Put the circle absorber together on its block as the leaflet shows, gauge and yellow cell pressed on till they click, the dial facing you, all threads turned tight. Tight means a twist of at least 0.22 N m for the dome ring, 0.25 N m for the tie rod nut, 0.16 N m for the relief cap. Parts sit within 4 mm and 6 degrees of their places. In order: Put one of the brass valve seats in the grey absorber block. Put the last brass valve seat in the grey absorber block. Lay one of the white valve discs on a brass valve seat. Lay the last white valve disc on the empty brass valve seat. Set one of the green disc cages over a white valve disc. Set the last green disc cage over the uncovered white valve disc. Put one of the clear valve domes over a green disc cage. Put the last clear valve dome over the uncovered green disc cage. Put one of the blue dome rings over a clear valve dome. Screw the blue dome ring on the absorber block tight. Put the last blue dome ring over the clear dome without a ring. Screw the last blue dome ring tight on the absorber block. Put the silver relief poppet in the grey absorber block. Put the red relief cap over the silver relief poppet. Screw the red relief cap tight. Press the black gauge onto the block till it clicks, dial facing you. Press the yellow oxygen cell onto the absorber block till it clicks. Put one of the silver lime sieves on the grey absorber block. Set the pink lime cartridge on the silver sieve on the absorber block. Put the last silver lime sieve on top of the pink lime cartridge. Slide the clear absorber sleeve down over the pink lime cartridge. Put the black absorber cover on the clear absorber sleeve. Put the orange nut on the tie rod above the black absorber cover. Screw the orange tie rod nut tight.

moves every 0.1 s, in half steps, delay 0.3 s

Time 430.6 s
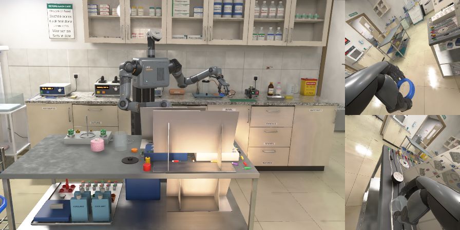C514 R511658748499600500585500447038t517519624i526573625m506573625r487540566e408617795 L613606878500600501437499578049t517487623i527420624m506421624r486457556e524590933

Rt501507499i500497499m500499499r500500499
Rt501514498i500494499m500497499r500500497
Rt501515497i499493498m500495498
Rr500500497
Ri499492498m500493498r500500497
hold
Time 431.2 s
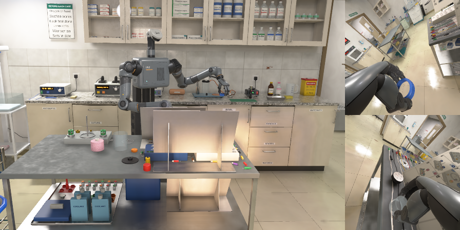C514 R511658748499600500585500447034t517521624i526572625m506571624r487540564e408617795 L613606878500600501437499578049t517487623i527420624m506421624r486457556e524590933

Rr500500497
hold
R499498499t501514497r500501497
R499482496
R497462491
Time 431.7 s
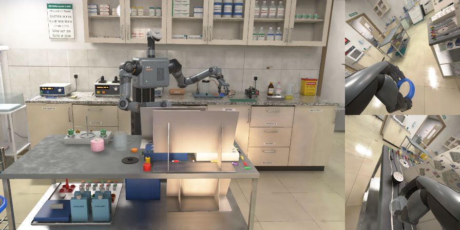C514 R511658748499600500585500447034t517521623i526572624m506571624r487540560e408617795 L613606878500600501437499578049t517487623i527420624m506421624r486457556e524590933

R493438479500502500500r500501499
R488422467
R478412463500502500500
R469410460501504501500
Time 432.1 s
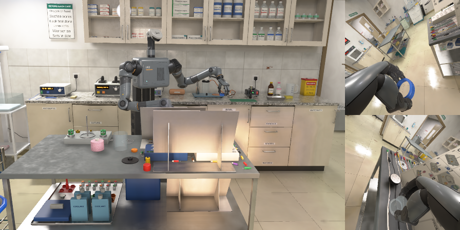C514 R510650745500600500584500446034t517521623i526572624m506571624r487542558e409616793 L613606878500600501437499578049t517487623i527420624m506421624r486457556e524590933

R462412458
R455414457499502501500
R447418460499504501500
R440422461500504500500
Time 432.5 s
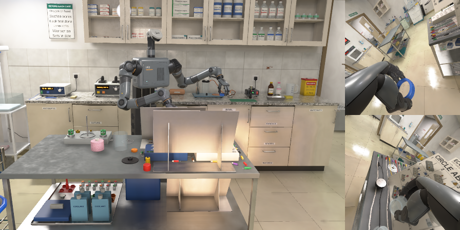C514 R504631736499600500583501444034t517521623i526572624m506571624r487542557e408613786 L613606878500600501437499578049t517487623i527420624m506421624r486457556e524590933

R434424461
R431430461501504501500
R427436462
R421440465500504500500
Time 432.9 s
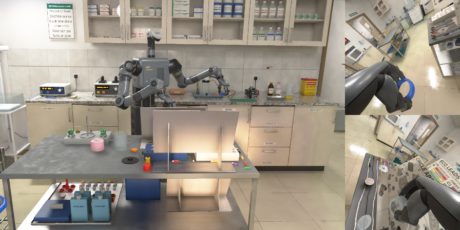C514 R491613728500600500582500442034t517521623i526572624m506571624r487542557e404610780 L613606878500600501437499578049t517487623i527420624m506421624r486457556e524590933

R417444466
R414448466501502501500
R411452469501504501500
R408456469e475488494
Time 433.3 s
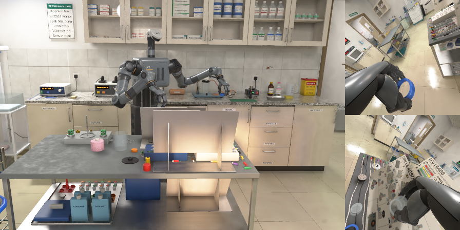C514 R474599720500600500580500440034t517521623i526572624m506571624r487542557e398606776 L613606877500600501437499578049t517487623i527420624m506421624r486457556e524590933

R407462470500504500500e458482494
R406466472e424464493
R401470473e418460499
R398472476500504500500e426462508
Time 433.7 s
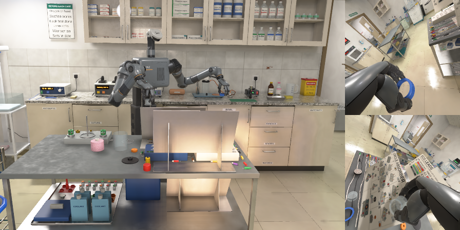C514 R456591714500600500579500439034t517521623i526572624m506571624r487542557e394604775 L613606877500600501437499578049t517487623i527420624m506421624r486457556e524590933

R400478477e435468513
R400482477501504501500
R398486479501504501500e453478521
R397490480500504500500e449474525
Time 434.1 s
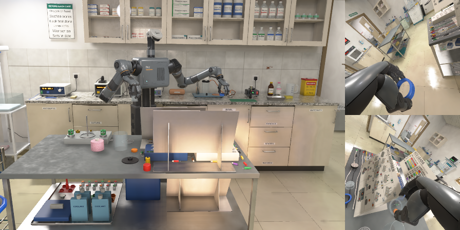C514 R431583708500600500577500437034t516521623i526572624m506571624r487542557e374595776 L613606877500600501437499578049t517487623i527420624m506421624r486457556e524590933

R394494483500504500500e459482523
R394500486
R396504487501504501500
R400510489e470484526
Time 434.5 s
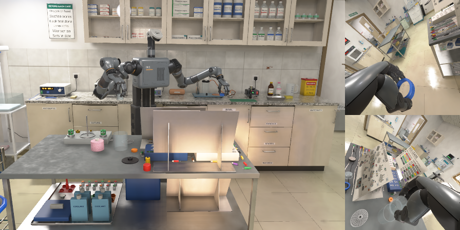C514 R412581704500600500576500435034t516521623i526572624m506571624r487542557e366591779 L613606877500600501437499578049t517487623i527420624m506421624r486457556e524590933

R397516492499504501500e461478532
R395520493499504501500e470486529
R397526497
R401532499501504501500
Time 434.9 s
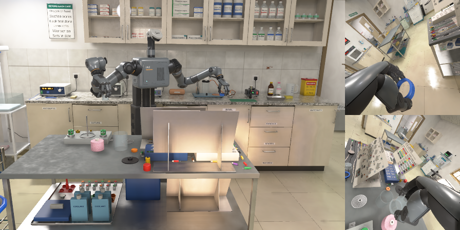C514 R386583701500600500574500433034t516521623i526572624m506571624r487542557e358587786 L613606877500600501437499578049t517487623i527420624m506421624r486457556e524590933

R404540502
R407546504500504500500t502514498i499492499r500501499
R411552509
R416558512499504501500
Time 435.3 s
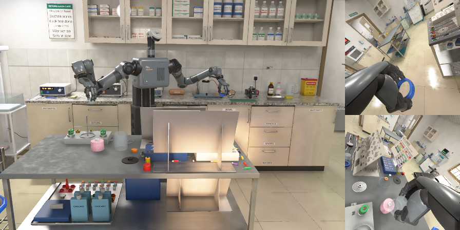C514 R363590701500600501572500431034t516521623i526572624m506571624r487542557e354586790 L613606877500600501437499578049t517487623i527420624m506421624r486457556e524590933

R421568516
R429574519500504503500
R437580522
R446582525500504500500 Lt500483498i500508499m499508499
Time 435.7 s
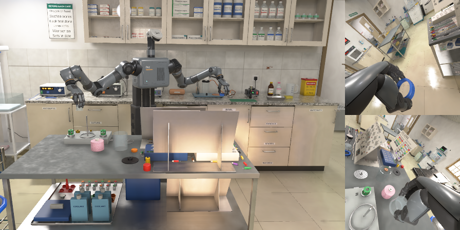C514 R344603703501600500571500429034t517521624i526571625m506571624r486543556e353588795 L613606878500600501437499578049t517487623i527420624m506421624r486457556e524590933

R454586528500504500500 Li500508499m499508499
R464584529 Li500508499m499508499
R476568524501502501500 Li500508499
R487544515 Lt502484498i500508499m499509498
